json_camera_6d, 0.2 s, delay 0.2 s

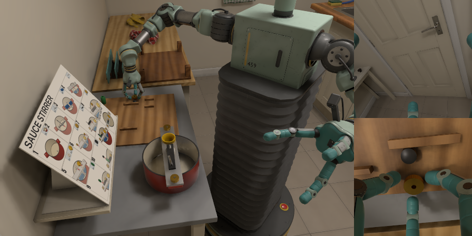R -228 -122 1392, 3 79 61, -86 -29 42, 38, tips 0 -27 146, 24 13 147, -24 13 146. L 241 89 510, -88 37 -30, -47 -59 66, 142, tips 0 82 147, 71 -41 147, -71 -41 147. Base. Camera 788, -3 -78 -62
{"right": {"position": [-0.228, -0.122, 1.392], "rotation": [-0.512, 0.541, -0.667, -0.858, -0.291, 0.423], "gripper": 0.038, "thumb": [0.000, -0.027, 0.146], "index": [0.024, 0.013, 0.147], "middle": [-0.024, 0.013, 0.146]}, "left": {"position": [0.241, 0.089, 0.510], "rotation": [-0.063, -0.719, -0.692, -0.474, -0.589, 0.655], "gripper": 0.142, "thumb": [0.000, 0.082, 0.147], "index": [0.071, -0.041, 0.147], "middle": [-0.071, -0.041, 0.147]}, "base": [0.000, 0.000, 0.000]}

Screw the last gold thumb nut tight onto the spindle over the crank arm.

{"right": {"position": [-0.228, -0.119, 1.394], "rotation": [-0.512, 0.541, -0.667, -0.858, -0.292, 0.422], "gripper": 0.038, "thumb": [0.000, -0.028, 0.146], "index": [0.023, 0.013, 0.146], "middle": [-0.024, 0.013, 0.146]}, "left": {"position": [0.241, 0.089, 0.510], "rotation": [-0.062, -0.719, -0.692, -0.474, -0.590, 0.654], "gripper": 0.142, "thumb": [0.000, 0.075, 0.150], "index": [0.068, -0.039, 0.149], "middle": [-0.068, -0.039, 0.149]}, "base": [0.000, 0.000, 0.000]}
